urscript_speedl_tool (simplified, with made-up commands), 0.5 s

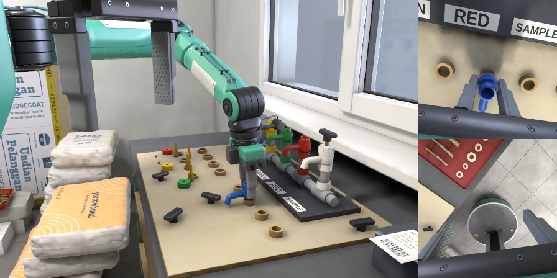R -74 59 327, 0 100 0, -41 0 -91, 110. L 88 355 775, 7 100 3, 26 1 -96, 30. Base. Camera 403, 0 28 96, 100 2 0

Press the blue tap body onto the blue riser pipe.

right: speedl(in_tool([0.000, 0.000, 0.000, 0.00, 0.00, 0.00]), a=5)
right: rq_move(0)
left: speedl(in_tool([0.029, -0.055, -0.202, -0.02, -0.03, 0.00]), a=5)
left: rq_move(208)
set_base([0.000, 0.000, 0.000])
